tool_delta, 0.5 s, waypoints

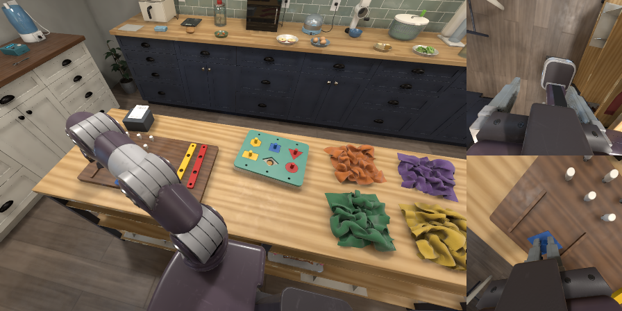R -537 647 492, -19 96 21, 74 0 68, 15. L -414 566 -226, 0 100 0, 21 0 98, 94. Base. Head -78 51. Camera 752, 0 78 62, 100 0 0

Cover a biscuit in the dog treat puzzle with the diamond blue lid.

R406663442493500520493 L500500500500500500500 B500500500
